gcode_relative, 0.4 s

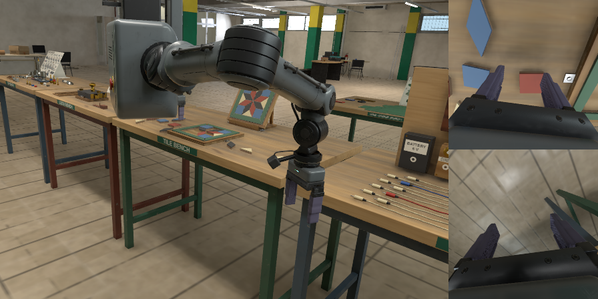R 332 -450 55, 0 0 -100, 0 100 0, 94. L 297 727 47, 1 0 -100, 29 -96 0, 67. Base. Camera -165 -1126 460, 36 88 -30, 93 -36 5

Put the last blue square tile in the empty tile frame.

T2 G91 G1 X-51.6 Y64.2 Z-5.1 A-0.1 B0.2 C-2.9 S67.3
